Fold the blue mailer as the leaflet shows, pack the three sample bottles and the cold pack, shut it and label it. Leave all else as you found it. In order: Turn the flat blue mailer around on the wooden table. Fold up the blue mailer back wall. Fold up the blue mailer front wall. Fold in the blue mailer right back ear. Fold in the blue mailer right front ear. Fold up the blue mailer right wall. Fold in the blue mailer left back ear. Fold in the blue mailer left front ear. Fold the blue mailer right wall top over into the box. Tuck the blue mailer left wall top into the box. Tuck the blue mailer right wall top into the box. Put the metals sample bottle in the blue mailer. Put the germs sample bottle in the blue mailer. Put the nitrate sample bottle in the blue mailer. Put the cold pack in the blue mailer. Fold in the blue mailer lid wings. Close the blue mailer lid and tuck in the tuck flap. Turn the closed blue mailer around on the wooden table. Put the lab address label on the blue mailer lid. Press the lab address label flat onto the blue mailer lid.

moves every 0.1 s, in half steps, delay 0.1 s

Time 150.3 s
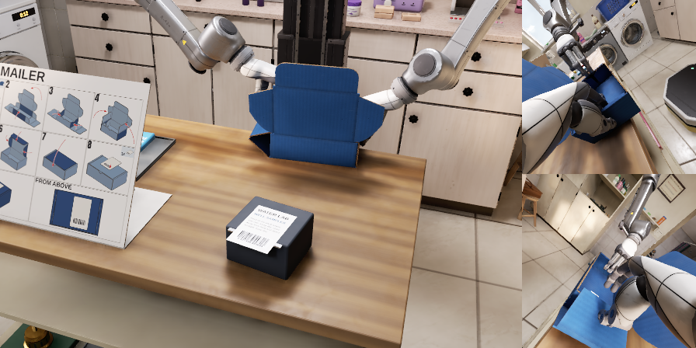C530 R519631545519597485595478477041t514524631i526581635m507582635r489544571e423546596 L569642532492600499597508476004t519448633i525428635m507429634r489454560e643528550

R500506492t499495503 L501508494502500500500t504468482
R502500489501500496500t500499503 Lt504468482 B500500500
Rt501505501 Lt504469483
Rt500503500 L501508504t504469483
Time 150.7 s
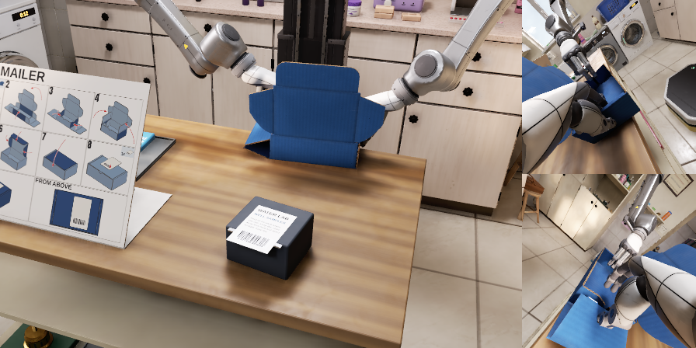C530 R519632543517598486595480476048t513518635i526581635m507582635r489544571e424544594 L569642531491600499597508475003t519447633i525427635m507428634r489454560e644528551

Lt504470482
R500502500t500502500 Lt504470482
R500500500t500502500 Lt504469482
R500480510500504498500 L500512502t503470483
